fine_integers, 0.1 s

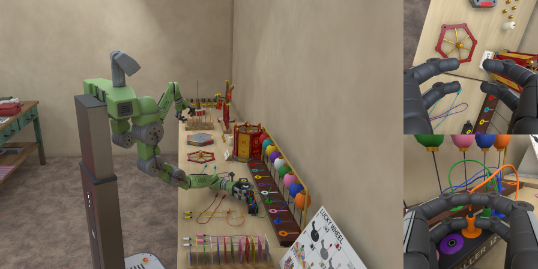R 584 -348 71, 38 -92 3, -92 -38 -2, 0, tips 19 -7 130, 18 6 131, -18 11 128, -18 -11 128. L 595 358 298, 49 16 -86, 87 -11 48, 28, tips 18 22 131, 18 -22 131, -18 -22 131, -18 22 131. Base. Camera -511 -1654 1019, 48 80 -34, 86 -52 0
58395,-34783,7088,14546,-9982,15239,0,1896,-653,13005,1842,570,13072,-1842,1069,12836,-1842,-1073,12830,59502,35809,29839,20643,19260,7086,2812,1842,2202,13058,1842,-2210,13091,-1842,-2209,13091,-1842,2211,13086,0,0,0

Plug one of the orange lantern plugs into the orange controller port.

58252,-34833,6199,14597,-9958,15145,0,1850,1538,11017,1842,-2745,9810,-1842,-2009,10216,-1842,1949,10215,59644,35729,29800,20687,19248,7088,2848,1842,2209,13106,1842,-2200,13098,-1842,-2200,13098,-1842,2187,13117,16,-1,3
